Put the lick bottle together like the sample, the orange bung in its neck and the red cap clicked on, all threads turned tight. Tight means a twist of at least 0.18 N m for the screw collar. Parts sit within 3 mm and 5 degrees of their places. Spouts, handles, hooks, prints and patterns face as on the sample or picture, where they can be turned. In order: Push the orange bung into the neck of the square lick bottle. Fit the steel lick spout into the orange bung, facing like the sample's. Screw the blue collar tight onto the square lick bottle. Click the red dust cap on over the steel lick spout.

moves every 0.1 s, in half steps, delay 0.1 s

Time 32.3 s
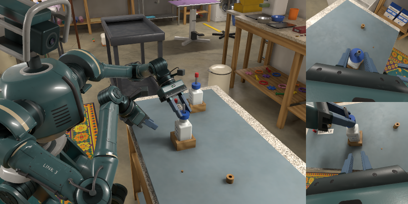C530 R495632442560573532547500411025e458626358 L526631456545570445422501438040e474625548

L498510500
L498502500503500505516
L500500500
hold
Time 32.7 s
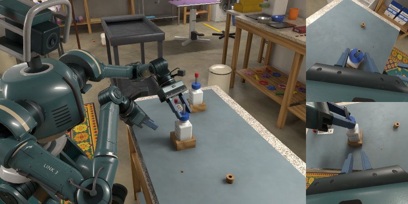C530 R495632442560573532547500411025e458626358 L526631456543572446422500438049e474625548

hold
hold
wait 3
L498498500
hold
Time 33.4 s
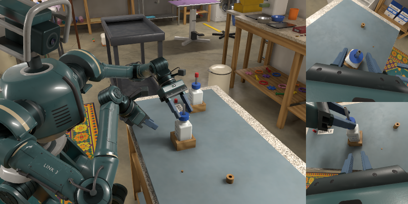C530 R495632442560573532547500412025e458626358 L526631456543572446422500438056e475625548

hold
hold
L500502500507500506510
L500506502514500512500
L500506500517500515500
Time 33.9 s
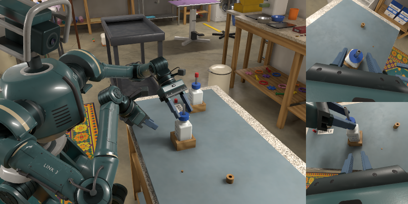C530 R495632442560573532547500412025e458626358 L525631456542573447422500438062e475625547

L500508500516494517500
L498506500504466532500
L498508501492434548500
L500506502486416554500
